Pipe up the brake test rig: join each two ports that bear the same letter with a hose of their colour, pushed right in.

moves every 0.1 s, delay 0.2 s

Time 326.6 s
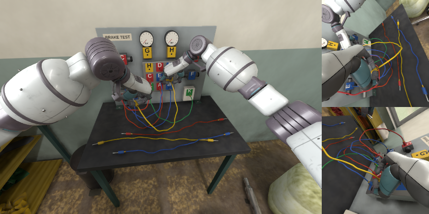C538 R512586420494591541401499488010t524537633i527580635m509555592e601569317 L470582362468591528418488444000t524457634i527428635m509444578e371572293 E497538

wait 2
R500501499t500501500i500498500
R499502499t500504500i500495500
hold
Ri500495500
Rt500503500i501495500
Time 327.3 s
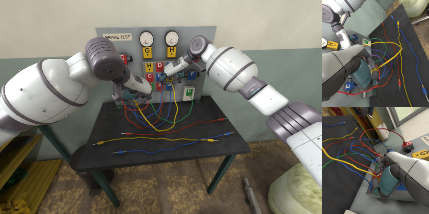C538 R511587420494591541401499488007t524539633i526577635m509555592e601569317 L470582362468591528418488444000t525457634i527428635m509444578e371572293 E497538

Ri501495500
Rt500503500i501495500
Rt499504500i500495500
R499499504t500504500i500495500
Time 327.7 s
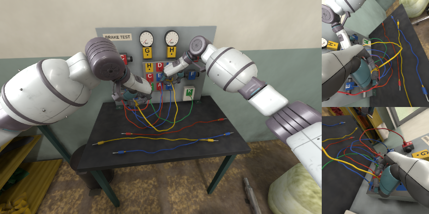C538 R511587420494591541401499488000t524542633i527571635m509555592e601569317 L470582362468591528418488444000t525457634i527428635m509444578e371572293 E497538

R499499508t500504500i500495500
R498499511t500505499i501495499
R498500512t499501499i500499499
R498500513t500508496i501493496m500500499
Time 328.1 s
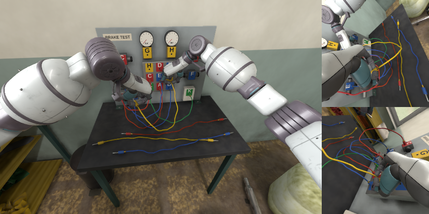C538 R511587422494591541401499488000t525545634i528566636m509555592e599569318 L470582362468591528418488444000t525457634i527428635m509444578e371572293 E497538

R499502515t501516492i503486492m500499496
R499502517t501521489i504481489
R498502517m500500496
Rm500500496
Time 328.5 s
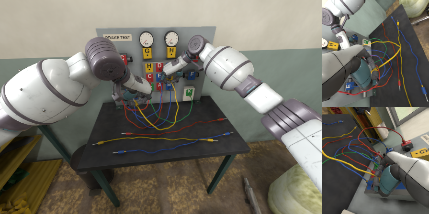C538 R510587425494591541401499488000t526546632i528565634m509554590e596568320 L470582362468590528418488444000t525457634i527428635m509444578e371572294 E497538

Rm500500496
Rm500500496
Rm500500496
hold
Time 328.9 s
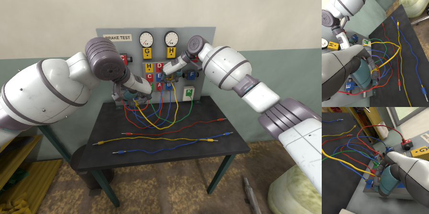C537 R510587426494591542401499488000t526546632i528564634m509554585e595568320 L470582362468590528418488444000t525457634i527428635m509444578e371572294 E497538

Rm500500496
hold
R499500509t501518491i503485491m500500499 L496503502500499500500
R500500503t499508496i501497496m500500505 L489503500500497499500
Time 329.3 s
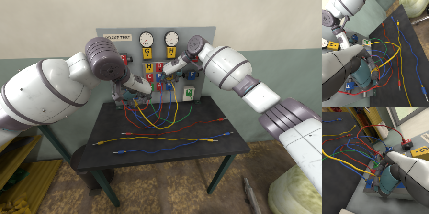C537 R510587426494591542401499488000t526546632i528564634m509554580e596568320 L470582362468590528418488444000t525457634i527429635m509444578e371572294 E497538

R500498498t498496500i498510500m500501509e505496499 L481504498500495498500
R501494492499500500500t498491502i498515502m500501510 L475504496500493497500
R501488485t498489503i498515503m499501508 L470504494500491497500e477499477
R502485478i499508502m499500505 L466503492500490496500e474498473
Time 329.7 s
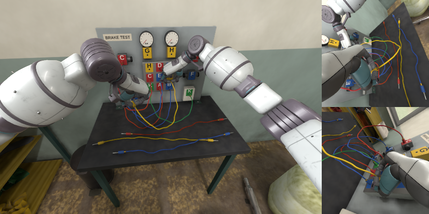C538 R511587424494591542401499489000t526544632i528570633m509555586e598567318 L465583361468591527420489440000t525457634i527429635m509444578e366573288 E497538

R503484470t500498500i500502500 L465503491500489496500e473498471
R505486460i500499500m500499501 L464505491500489496500
R510490454499502500500 L464506493500489496500
R518496451499506501500 L464506494500489496500
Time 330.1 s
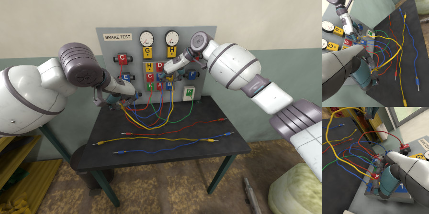C538 R512580414494591542401499489011t524536634i526581635m508555593e607568314 L452584357470593522429494430000t525457634i527429635m509444578e356572277 E497538

R527504457498511501500e545506468 L466509496500488496500
R534512469498516502500 L470512500500488496500
R538518480498519502500 L474517505500488496500
R538521485498520502500 L478522510500487496500
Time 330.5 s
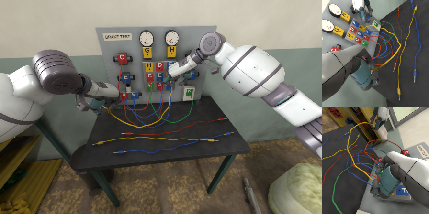C538 R520580397498591542400498499010t524537633i526580636m508554593e624570303 L438587355472594518441498419000t525457634i527429635m509444578e347571264 E497538

R538520487498520502500 L484526514500488496500
R538519486499519502500 L490528518501489497500t501494497
R538520486499519502500 L497529521501490497500t501493497i501507497
R538519486499520502500 L502529523501491497500t501492496i501508496
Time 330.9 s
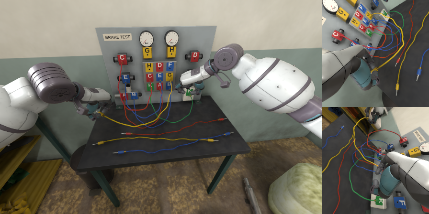C538 R536588390506592539404495527010t524537633i526580636m508554593e637573289 L430597359475596513456501410000t525457634i527429635m509444578e346575260 E497538

R538520487498520502500e525498469 L505529524501492497500t501491496i502509495e513516511
R538519487499520502500e524496469 L506529523501492498500t501489495i502510494e514515512
R537519487499519502500 L507528523501493498500i502511494
R537520487499519501500 L507528523501493498500
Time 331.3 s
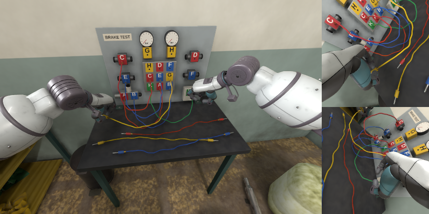C538 R551596385513593534415493552010t524537633i526580636m508554593e648573276 L430608368478597511467503406000t525456633i527429635m509444578e351582264 E497538

R537522487499520501500 L507528524500493498500
R536523487499520502500 L507528524500493497500
R536525487499520502500 L506527522501493498500
R536526487499520501500 L505526519501494498500
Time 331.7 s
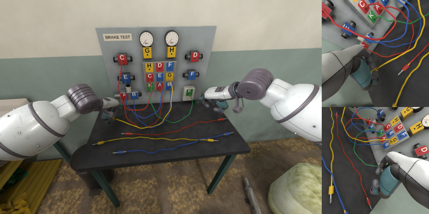C538 R567604379519594528433492574010t524537633i526580636m508554593e655573264 L433620378480598509477504403000t525456633i527429635m509444578e358589269 E497538

R535528487499520501500 L503523515501496499500
R535529487499519501500 L500520509501497499500t501490496i502509495
R534530488498519501500 L498517504t501489495i502510494e501505497
R532529488499518501500 L497514501t501493497i501507496e498502496
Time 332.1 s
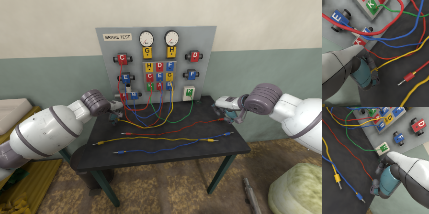C538 R581615374523595520456491590010t524537633i526580636m508554593e660572254 L435630385483598508485505401000t525456633i527429635m509444578e363595271 E497538

R527526490499516501500 L496512501t501495498i501505497
R522520492499513501500 L496512501
R514512496499508501500 L497508501
R506506498500504500500
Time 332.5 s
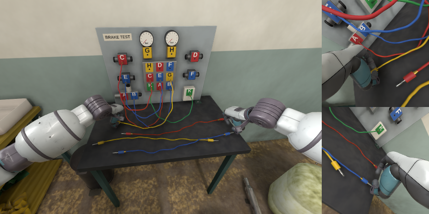C538 R594627369524596512479493598010t524537633i526580636m508554593e662572248 L433636386483598508486506401000t525456633i527428635m509444578e363596270 E497538

L500501499
hold
hold
hold
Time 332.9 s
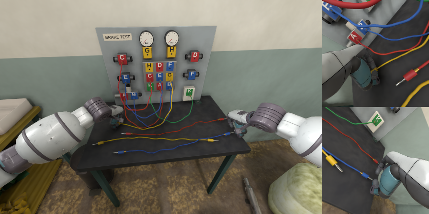C538 R596629368525596511485493599010t524537633i526580636m508554593e662572247 L433637386483598508486506401000t525456633i527428635m509444578e363596270 E497538

Lt501497498i501504498
L500500500t500499499i500501499
Lt500501500i500499500
hold
Lt500501500i500499500
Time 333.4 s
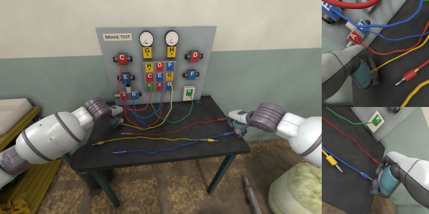C538 R596629368525596511484493599010t524537633i526580636m508554593e662572247 L433637386483598508486506401001t525457633i527428635m509444578e363596270 E497538

Lt500501500i500499500
Lt500503500i499497500
Lt500507500i499493500m500501504
Lt500505500i499495500m500502509
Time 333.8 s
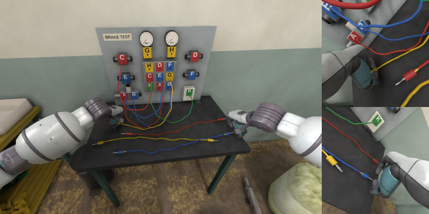C538 R596629368525596511484493599010t524537633i526580636m508554593e662572247 L433637386483598508486506401003t525458633i527426635m509444578e363596270 E497538

Lm500501510
Lm500501509
Lm500500506
L500499500
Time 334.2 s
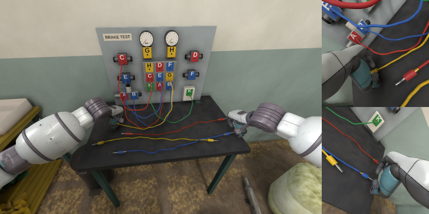C538 R596629368525596511484493599010t524537633i526580636m508554593e662572247 L433637386483598508486506401010t525464633i526421635m509446587e363596270 E497538

L500498500m500500502
L500495500t500499500
L500490500
L500484499
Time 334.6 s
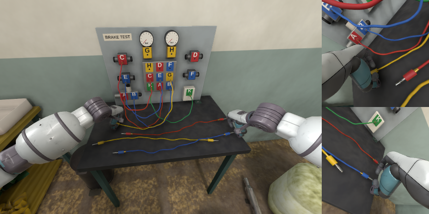C538 R596629368525596511484493599010t524537633i526580636m508554593e662572247 L433637386483598508486506401010t524464633i526421635m509446592e363596270 E497538

L501478494500499500500
L502475486500497501500
L505477470500495502500
L508483456500493503500e490496490
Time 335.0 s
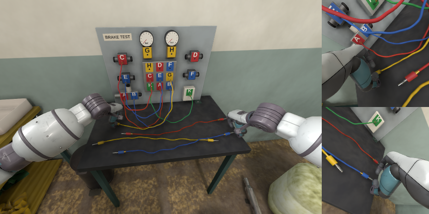C538 R596629368525596511484493599010t524537633i526580636m508554593e662572247 L433630384483598508487506401009t525463633i526421635m509446592e362594270 E497538

Re501496501 L509487447500492503500e490497488
L509488446500491504500e493499491
L510492445499490504500e497503493
L510499445498490504500
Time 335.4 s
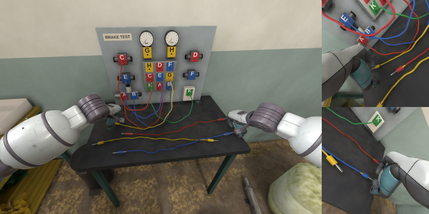C538 R596629368525596511484493599010t524537633i526580636m508554593e662571248 L436622367479597508496507400009t525463633i526421635m509446592e358593265 E497538

L509510448498491504500
L508519454499492504500
L506521464499493503500
L504517474499495502500
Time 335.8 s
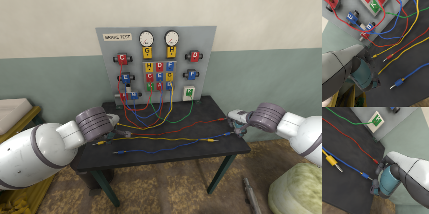C538 R596629368525596511484493599010t524537633i526580636m508554593e662571248 L439623345473596504509507401009t525463633i526421635m509446592e358597261 E498538

L502509486e502503499
hold
hold
hold
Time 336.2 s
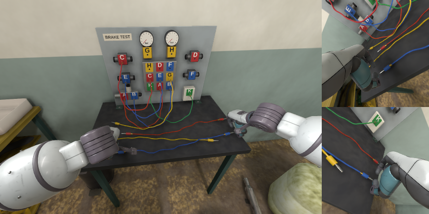C538 R596629368525596511484493599010t524537633i526580636m508554593e662571248 L441628336471596503514507401009t525463633i526421635m509446592e358599260 E497538

R491504498500496500500 L510505502
R482508496500493500500 L519510503
R479513495500492500500 L524514503499500500500
R483515497500493500500 L521516503
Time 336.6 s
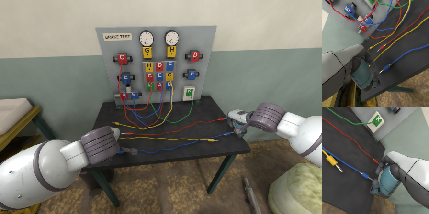C538 R594630368524596512481493598010t524537633i526580636m508554593e662572248 L443630336471596502514507401009t525463633i526421635m509446592e362602262 E497538

R490516498 L513517502
R496515499 L505516500
L500509500
R500504500
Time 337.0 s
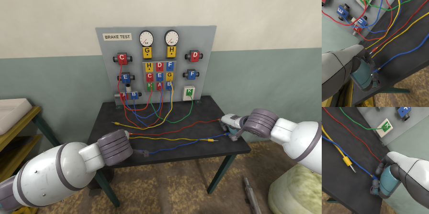C538 R588636366524596514474493596010t524537633i526580636m508554593e660576248 L450636337471596501514506401009t525463633i526421635m509446592e367607263 E497538

hold
Lt500501500
R500502500 Li500499500
Rt500502500i500497500 Lt500498500i501503500
R500503500t500504500i500495500 L499502500t500496501i501504501
hold
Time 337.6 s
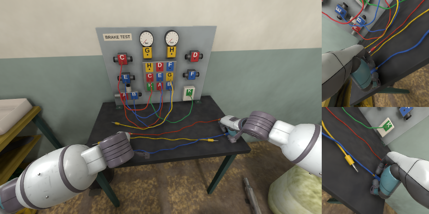C538 R588637367523596514474493596009t524537633i526579635m508554593e660576249 L450637337471596502514506401009t524463633i526421635m509446593e367607263 E497538

Rt500503500i501495500 Lt500497500i500504500
Rt500502500i501495500 Lt500497500i500505500
Rt500502500
R500503499t500503501i500496501 Lt500497500i500504500
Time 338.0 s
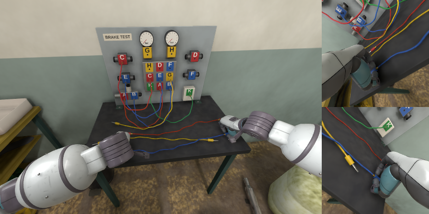C538 R588637367523596514474492596002t524541633i527573635m508554593e660576249 L450637338471596502514506401002t524458633i527426635m509446593e367607263 E497538

Rt500500499i500499500 Lt500499499i500501499
Rt501504498i501495498m500500497 Lt501495497i501505497m500500497
Rt502508495i502491495m500499496 Lt502491495i502509495m500501496
R499498499t502510495i502491495 L502496500e501497504
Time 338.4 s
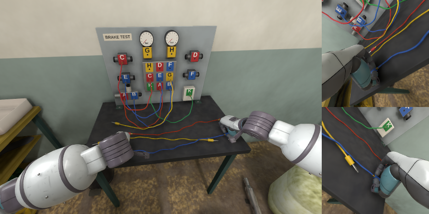C538 R588637367523596514474492596001t524542633i527572635m508554592e660576249 L450637337471596502514506401000t524457633i527428634m509446592e367607263 E497538

R496489499t501511496i501490496m500500496 L505486501t501490496i502510496m500500496e504495511
R492479500500498499500t501509497i501492497m501500496 L510475504500503501500t500492497i501509497m500500496e508493517
R487472501500495498500t500505498i500495498m501500496 L517469509499508502500t500495498i500505498m500500496e511491523
R482468502499490497500t501503499i501496498m500500496 L523468514498513503500t501497499i501504498m500500496e513488528
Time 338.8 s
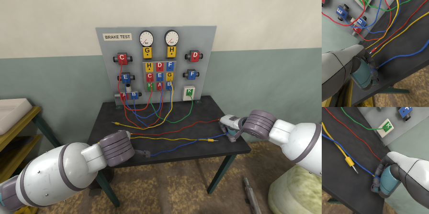C538 R586633366524596514473493596000t524543632i527571635m508554587e660575249 L452632338471596502513506401000t524456632i527429635m509446586e368606267 E497538

R478469504499486497500m500500496 L526469517498517503500i501504498m500500496e513486529
R476470506499484497500m500500496 L527471519498519503500m500500496e513485528
R475470507499483496500t501505498i501495498m500500497 L527471519498519503500t501496498m500499497e513483527
R475469507499482496500 L528471519498520503500t501494498i501506497
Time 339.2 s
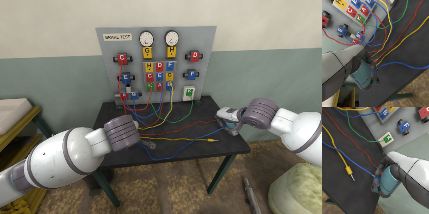C538 R578621368526595518457495590000t524543633i527571635m509554582e659573254 L462620344467594506491504400000t524457633i527429635m509447581e373600278 E497538

R476469506499482496500m500501498 L528470519498520503500t501493497i501507496m500498499
R476470506499482496500t501506498i501494497m500502499 L528471519498520503500t501492497i501508496m500498499
R476470507499483496500t501508497i501493496m500502499 L528471519498520503500t501491496i501509495
R475470507499483497500t501509497i501492496 L527472519498520503500t502490496i502510495
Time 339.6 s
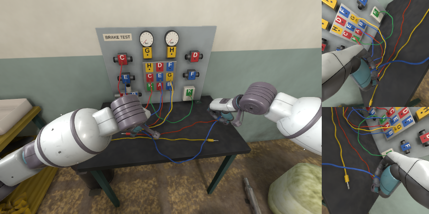C538 R568608370527593524435499576000t524543633i527571635m509555579e656572263 L473608353465593513464499407000t524457633i527429635m509445579e379593289 E497538

R476470506499483496500t501510496i501490495e489492524 L527471520498520503500
R476470506499482496500t501511495i502489494 L527471519498520503500t502489495i502511494
R476469506499482496500 L527470519498519503500e516476523
R477471507499483497500t502511495 L526472519498519503500
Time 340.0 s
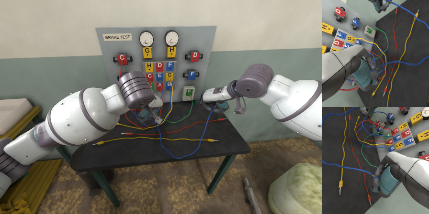C538 R558596373526592530419504558000t524543633i527571635m509556579e651570272 L484597361464591520440493420000t524456633i527429635m509444579e386585299 E497538

R478472506499485497500 L526472519498519502500
R482476505499487497500 L522477516498516502500
R485481504499490498500 L517481512499512501500
R491489503499493498500 L510488507499508501500
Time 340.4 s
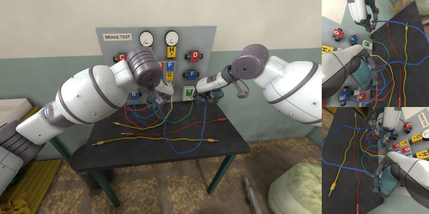C538 R549584375524591534408509539000t524543633i527571635m509556579e645567282 L494586368466590526422488438000t524456633i527429635m509444579e394576307 E498538

R496495501t502509496i502490495 L505494503500504500500
Rt501506498i501493497m500500499 Lt502491496i502510495
Rt501504498i501495497 Lt501494498i501506497m500500499
Lt501496499i501505498
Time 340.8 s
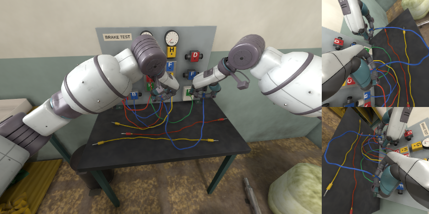C538 R547581376523591535406511533000t524543633i527571635m509556579e643567285 L497583371467590528418487444000t524456633i527429635m509444579e396574309 E497538

hold
hold
Lt501495498
hold
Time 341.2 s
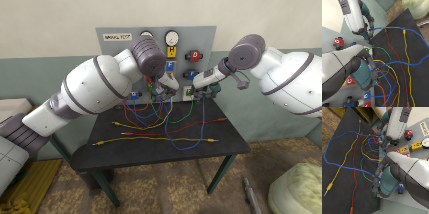C538 R547581376523591535406511533000t524543633i527571635m509556578e643567285 L497583370467590528418487444000t524457633i527429635m509444578e396574309 E497538

R500501507500498501500 L503498507500502499500
R500503518500495502500 L507495518500505498500
R501505531500490503500 L512492531500509497500
R502507542500487504500t501506498i501494497 L516490542501512496500i501506497
R503508548501485505500e482504518 L519489548502514496500t501493497i501507496m500500501
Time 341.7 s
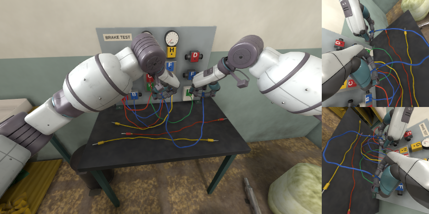C538 R547582383519591536404509527000t524543633i527571635m509556578e640568288 L500581377471591530414489450000t524457633i527429635m509444578e399573311 E497538

R502508550501484505500t501507498i501493497m500500501 L519488550502515495500t502492497i502508496
R502507550501484505500t501508497i501492496 L519487550502516495500t502491496i502509495
R501507551501484505500t501509496i502491495 L519487550502515495500t502490496i502510495e527486514
R500507547501487504500t501510496i502490494 L516489548502513495500t502489495i502511493
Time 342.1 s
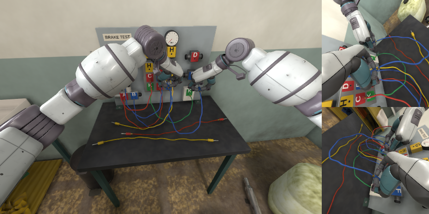C538 R547585403504592539400503505000t524543633i527571635m509556579e631570296 L508576397482592535405494468000t524456633i528429635m509444579e408570316 E498538

R499507540501492502500t502511495i502489493 L510494544501509496500
R498505531 L504498537501505498500i502512493
R498503524501499500500t502512495i502488493 L500501529
R498501516 L499502518
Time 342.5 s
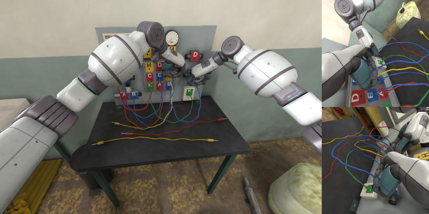C538 R547588419495592539400498492000t524543633i527571635m509556579e618570306 L513573414492592537402499481000t524456633i528429635m509444579e419564320 E497538

hold
Rt501510496i502489494
Rt501507497i501492496m500500499 L500499499501500500500t502492497i501509496m500500499
Rt501505498i501494497 Lt501495498i500506497
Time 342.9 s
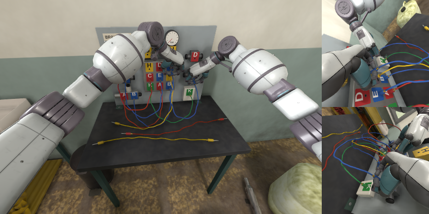C538 R546588424495592540400498492000t524543633i527571635m509556579e615569309 L512574419492592538402499481000t524456633i528429635m509444579e421564321 E497538

hold
Lt501495498
hold
L500500500
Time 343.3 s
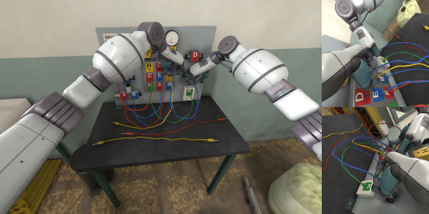C538 R546588424495591540400499492000t524543633i527571636m509556578e615569309 L512574419492592539402499482000t524457633i527429635m509444578e421564321 E497538

hold
R500499503500500499500 L499500503500501500500
R500499506499500499500 L499499506500503500500
R500498508 L499498508
